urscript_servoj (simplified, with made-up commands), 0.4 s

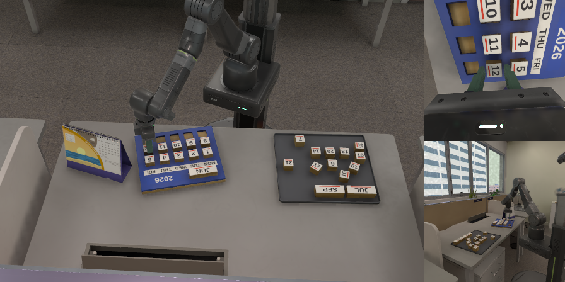R joints 10 45 79 0 55 45, 580 -160 61, 0 0 -100, 82 57 0, 37. Torso joints 411. Base. Camera 1607 509 1448, -61 -25 -75, -39 92 1
servoj([0.1779, 0.7885, 1.3850, 0.0007, 0.9670, 0.7898])
rq_move(168)
set_torso([0.411])
set_base([0.000, 0.000, 0.0000])

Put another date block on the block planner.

servoj([-0.0079, 0.6463, 1.5840, 0.0005, 0.9118, 0.8447])
rq_move(157)
set_base([0.000, 0.000, 0.0002])
